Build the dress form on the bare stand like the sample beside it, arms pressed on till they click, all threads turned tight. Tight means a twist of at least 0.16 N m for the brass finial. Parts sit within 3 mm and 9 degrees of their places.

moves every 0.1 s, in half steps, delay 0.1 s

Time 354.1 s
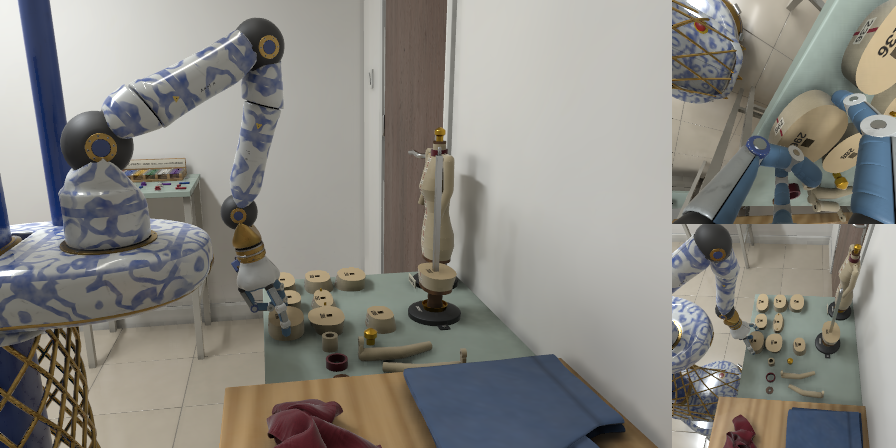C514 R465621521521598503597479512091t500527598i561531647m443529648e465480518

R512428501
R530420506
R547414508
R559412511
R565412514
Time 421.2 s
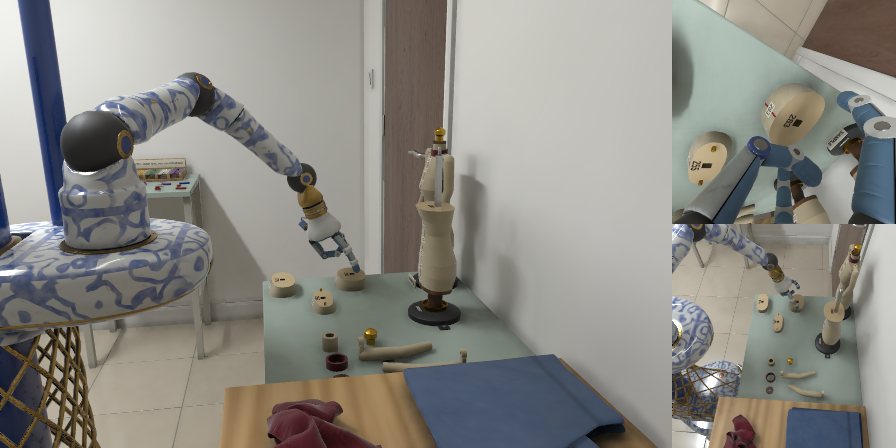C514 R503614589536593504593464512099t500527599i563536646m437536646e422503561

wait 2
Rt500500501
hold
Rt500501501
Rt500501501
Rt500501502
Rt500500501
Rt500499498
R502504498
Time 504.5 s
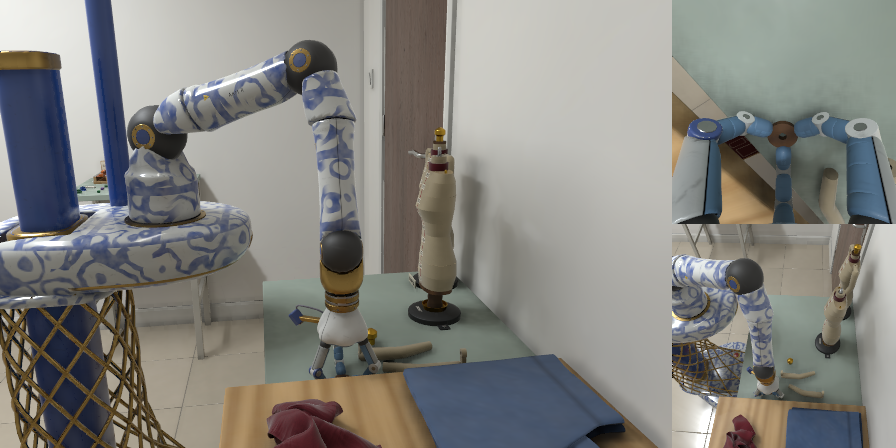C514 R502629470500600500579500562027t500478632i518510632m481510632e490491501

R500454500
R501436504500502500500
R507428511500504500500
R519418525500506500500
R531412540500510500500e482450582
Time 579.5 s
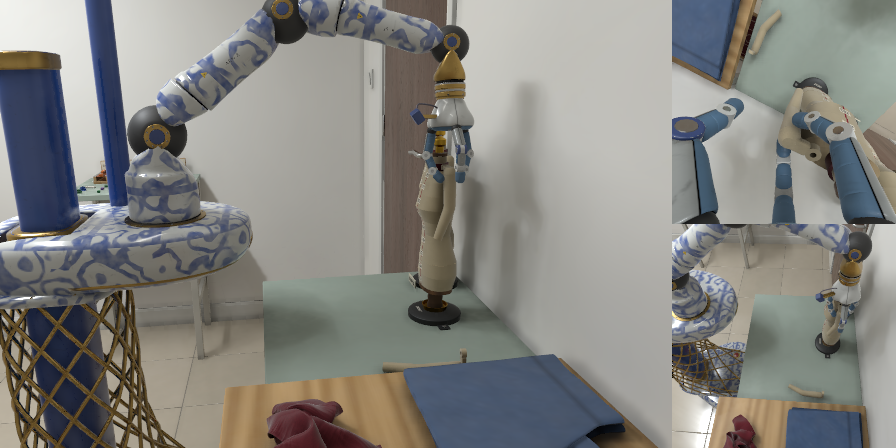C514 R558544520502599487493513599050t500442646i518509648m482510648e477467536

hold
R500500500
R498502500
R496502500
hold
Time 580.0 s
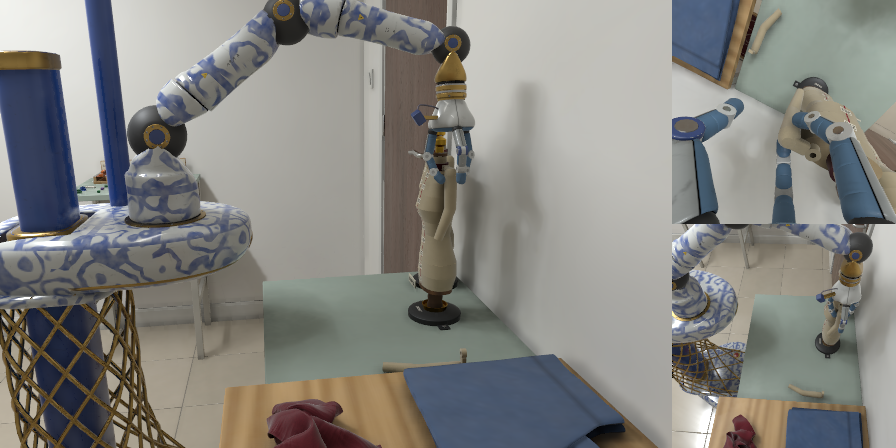C514 R559544520502599487493513599050t500442646i518509648m482510648e478468536

R498500498
R502502498
hold
R502502500
R500502500
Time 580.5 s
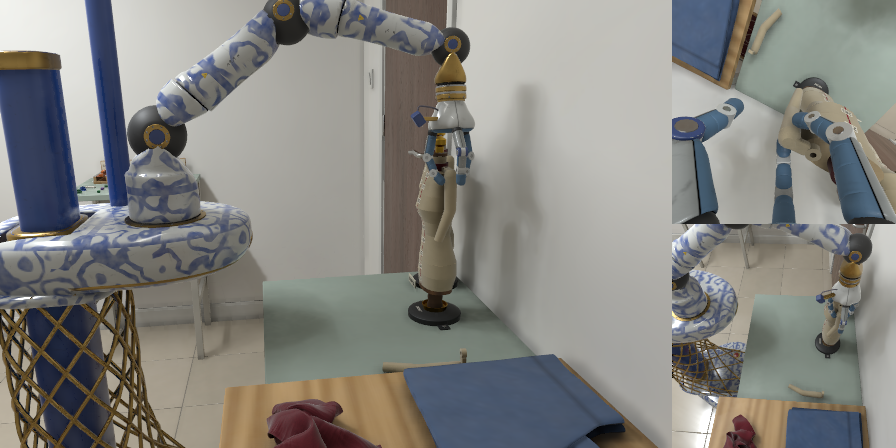C514 R559545520502599487493513599050t500442646i518509648m482510648e478468536

R500502498
R500502498
hold
R500502500
hold
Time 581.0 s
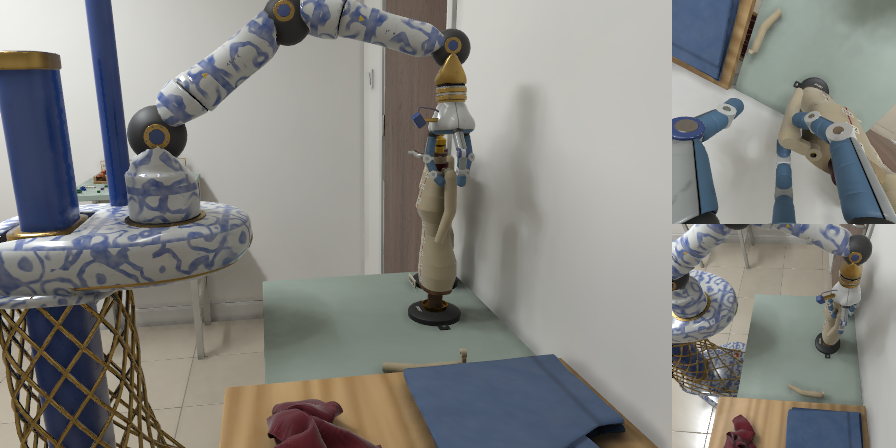C514 R559545520502599487493513599050t500442646i518509648m482510648e478468536

hold
hold
Ri504503500m496503500
Ri504502499m496502499
Ri504502499m496502499
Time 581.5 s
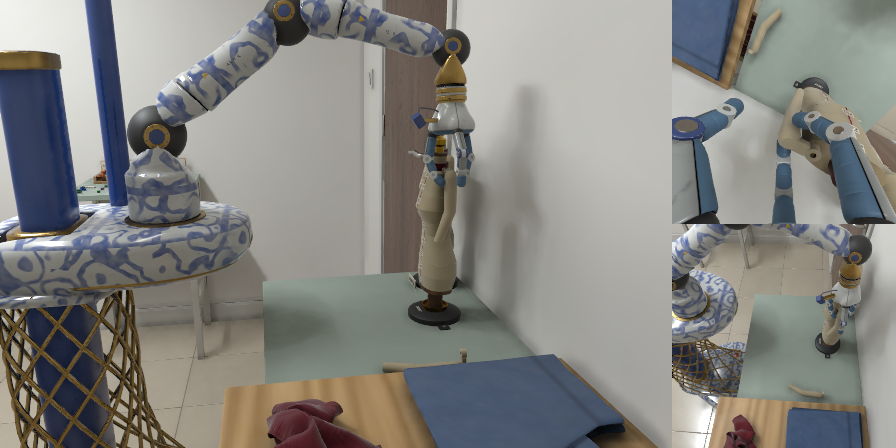C514 R559545520502599487493513599051t500442646i519509648m481510648e478468536

Ri504503499m496502499
Ri504503500m495503500
Ri505504500m495503500
Ri505504500m495504500
Ri505503500m495504500
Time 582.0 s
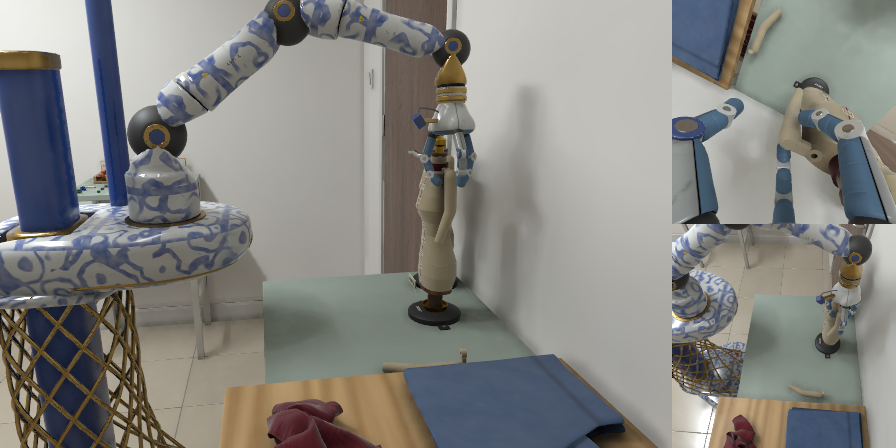C514 R559546520502599487493513599061t500442646i525514647m475514647e478468536

Ri505503500m494503500
Ri505503500m494503500
Ri505503500m494503500
Ri505503499m494503499
R498496502i505503499
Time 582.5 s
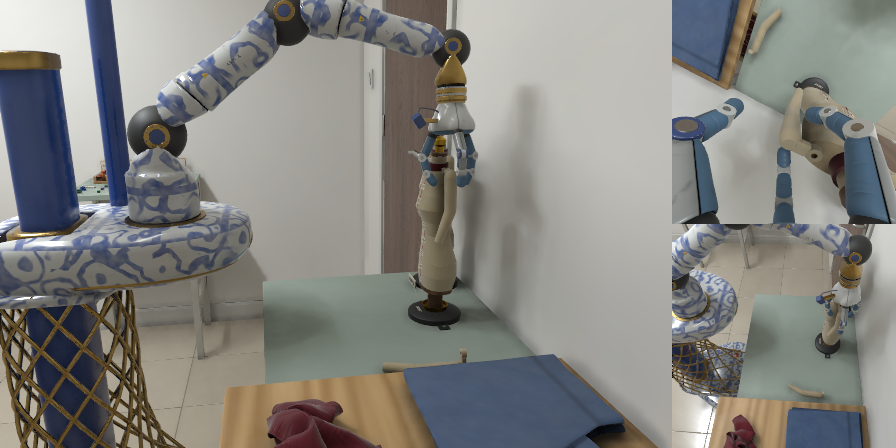C514 R559546520502599487493513599074t500442646i532518647m466519647e478468536

R497482510m498501500
R497466522
R495462538502498500500
R492468549508496501500
R489474559512494503500
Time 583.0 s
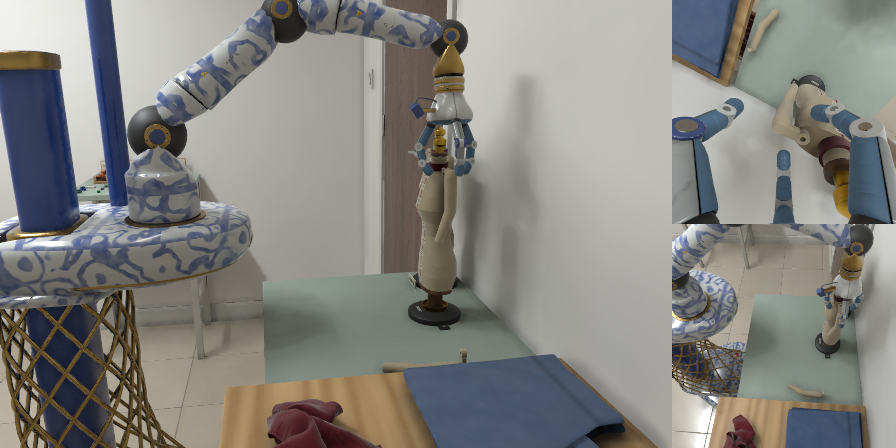C514 R558540524502599487492513599080t500442646i537521646m463521647e476466537

R490478563514494504500
R490484561514494504500
R492492551512496503500e497500512
R493504539
R497514528504498500500
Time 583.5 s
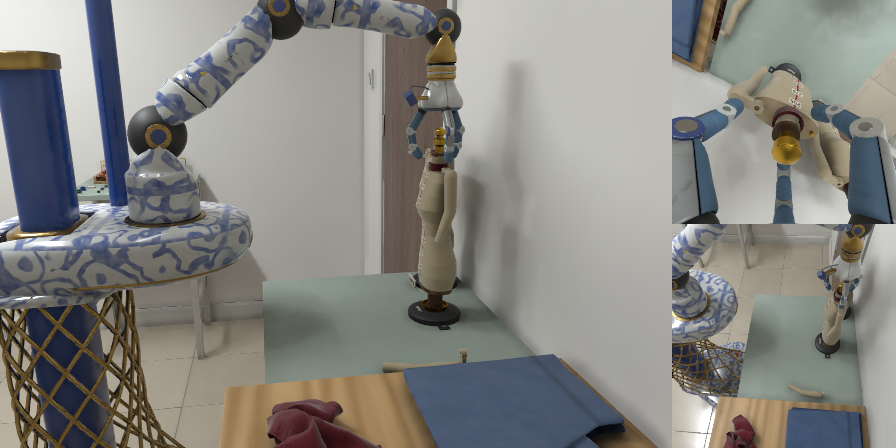C514 R556535540500600498487502599080t500442646i537521646m463521647e474465539

R498512514
hold
hold
hold
R500502500
R502508500
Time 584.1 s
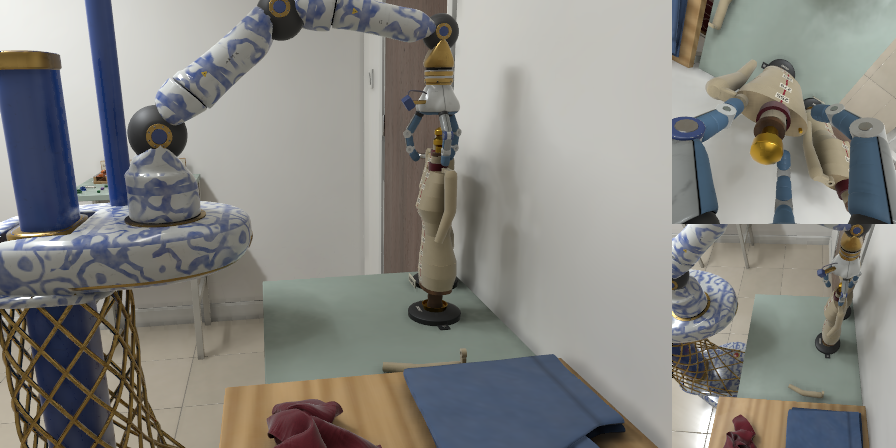C514 R555537543500600500487500599080t500442646i537521646m463521647e474465541

R504512502
R502514500
R500514500t500501500
R500518500t500502501
R500518500t500502502
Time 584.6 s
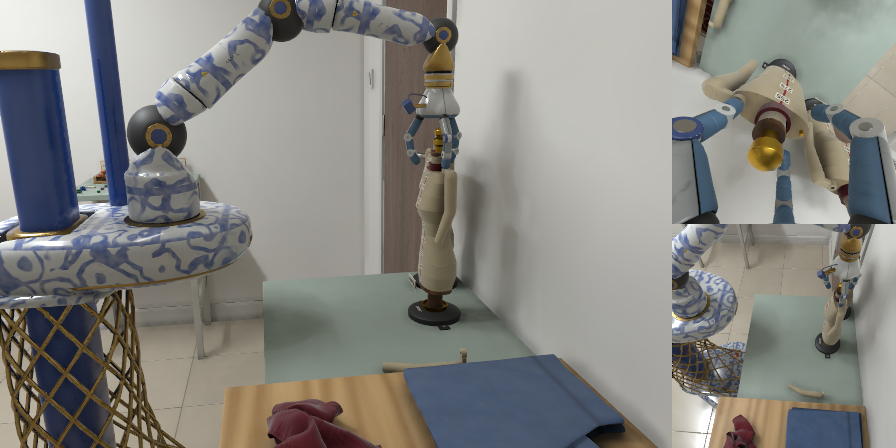C514 R555539544500600499486501599081t500441646i537521646m463521647e475466541

R500520500t500504502
R500522498t500505502
Rt500505502
R502522500
Rt500503502
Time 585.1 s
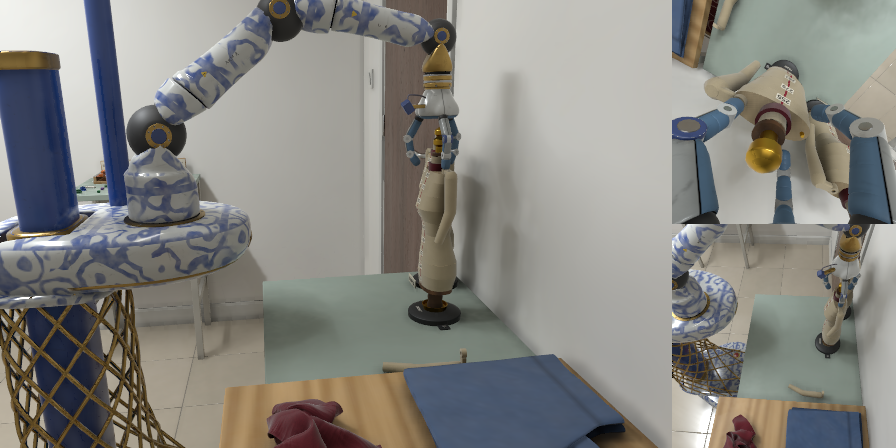C514 R555539544501600496486504599080t500442647i537521646m463521647e474466542

R500524500t500503501
Rt500503500
hold
R502524498t500502499
hold
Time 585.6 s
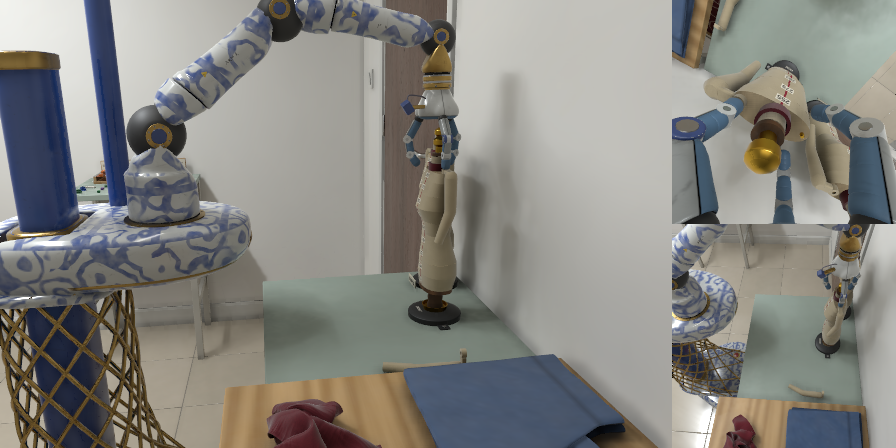C514 R555540544501600495486505599081t500441647i537521646m463521647e474466543

hold
Rt500502502
Rt500505503
Rt500506503
R500512498512500503500
R498494498516500504500t500505502
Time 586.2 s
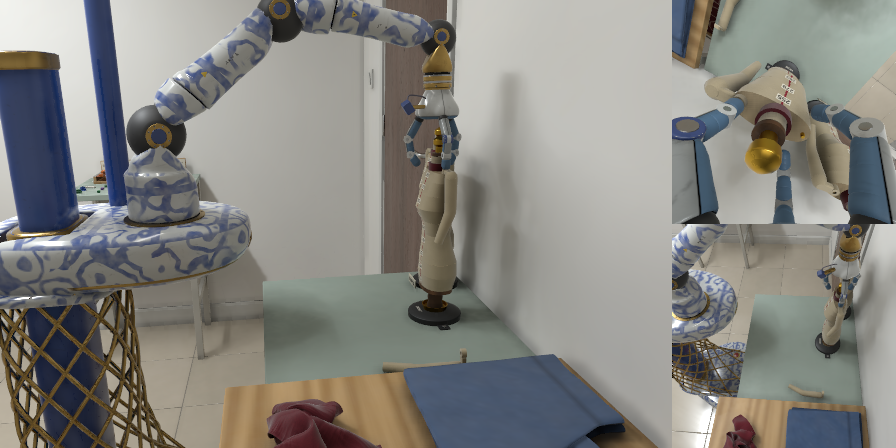C514 R556540544501600495487505599080t500442647i537521646m463521647e475466543

R499474496518500504500t500504502
R500456496514500504500t500501501
R499438492508504503500t500498499
R496432483504512502500t500497498
R493442475502522502500
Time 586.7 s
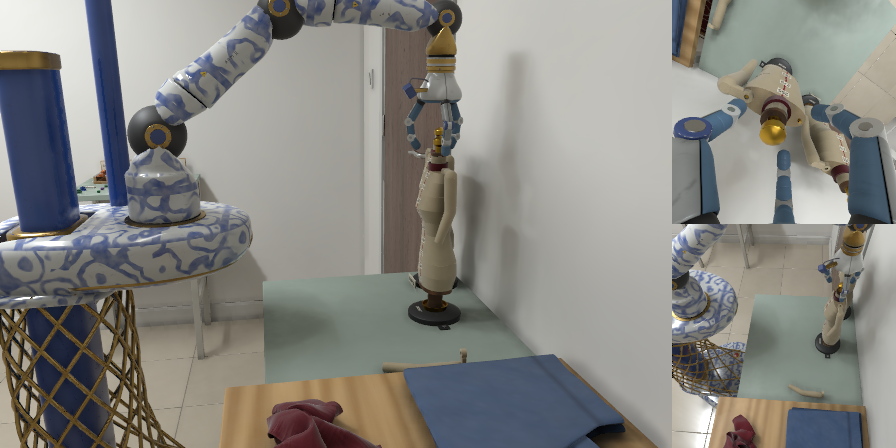C514 R555529542499600503489496599079t500444648i537521646m463521647e475465538

R488464466500532502500
R486486464500536504500
R486496464500538504500
R487500462500540504500
R487502462500540504500
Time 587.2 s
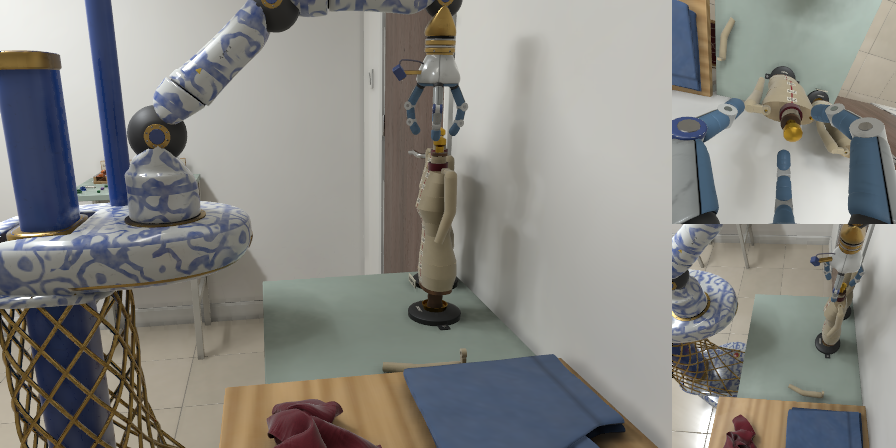C514 R552523534498600504519496598080t500442647i537521646m463521647e472462535

R485502462500538504500
R487502462500538504500
R487500462500538504500
R487502462500538504500
R486502464500538504500
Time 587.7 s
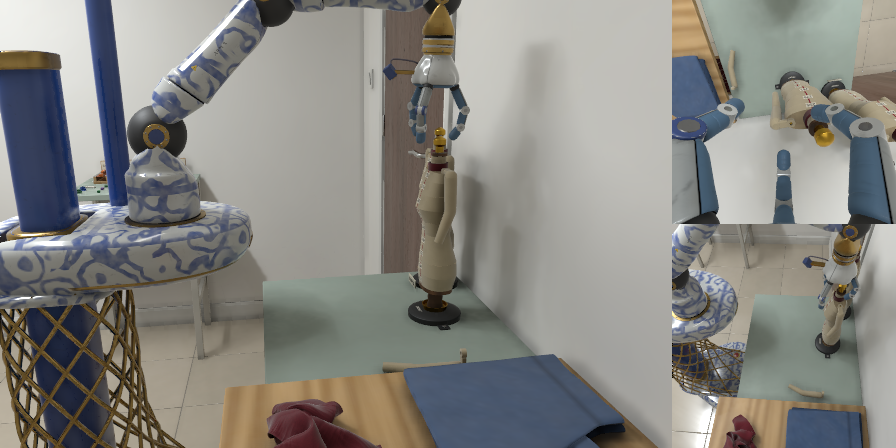C514 R548523523496600505553498585080t500442647i537521646m463521647e470459533

R486502464500538504500e494496499
R486502464500538502500
R486504464502538502500
R488504464502538502500
R490506467500538504500
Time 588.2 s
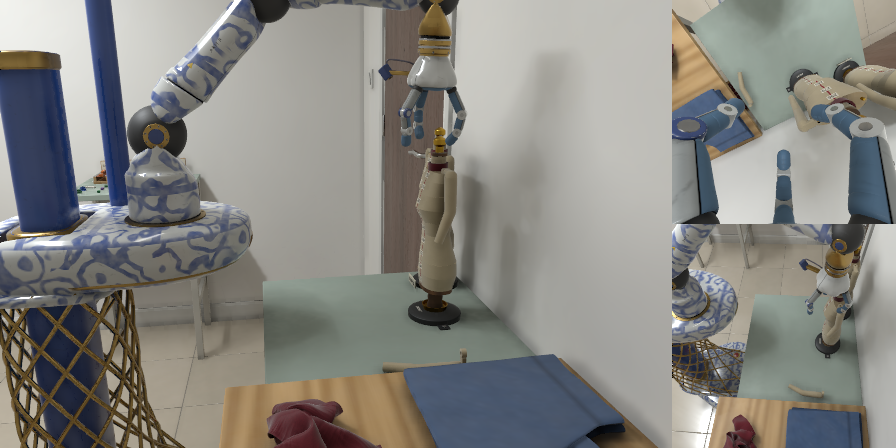C514 R545524514496600508579499561080t500442647i537521646m463521647e469457531

R490508468500538504500
R492512471502538502500
R492512471502538502500
R494512471502538502500
R495514473500538502500
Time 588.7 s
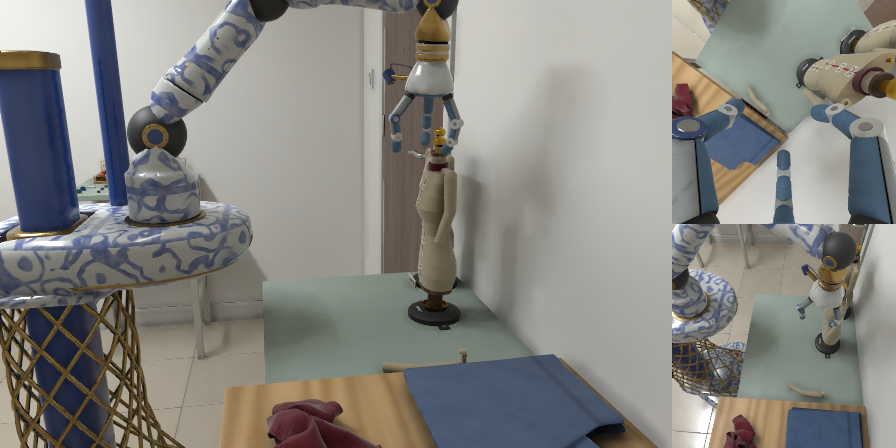C514 R542526506496599510596501530080t500442647i537521646m463521647e469457529

R495516475500540502500
R493518477502538502500
R495520477502538502500
R497522477502538502500e508508503
R499524480502538502500
